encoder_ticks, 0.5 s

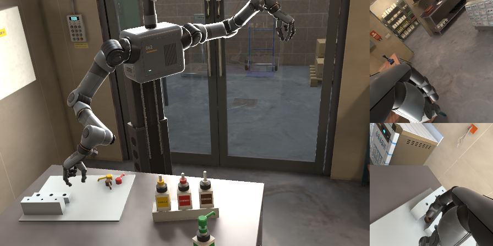R joints -23 39 5 106 5 -97 111, 299 -581 1014, 0 0 -100, -37 -93 0, 23, tips 16 19 124, 26 73 125, 6 44 75, -13 40 67. L joints -25 81 54 118 74 -91 37, 426 538 1431, 0 0 -100, -90 -44 0, 5, tips 17 -36 124, 24 -57 125, 6 -57 125, -13 -40 67. Torso joints 907. Base. Camera 1709 -929 1906, -76 49 -43, 57 82 -7
1783,2488,2108,3251,2103,948,3308,23,16,19,124,26,73,125,6,44,75,-13,40,67,1760,2966,2664,3393,2889,1014,2465,5,17,-36,124,24,-57,125,6,-57,125,-13,-40,67,907,0,0,2048

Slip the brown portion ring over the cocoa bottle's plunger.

1802,2457,2170,3052,2123,1000,3402,23,16,19,124,26,73,125,6,44,76,-13,40,67,1760,2966,2662,3393,2889,1015,2465,5,17,-36,124,24,-57,125,6,-58,125,-13,-41,67,907,0,0,2048
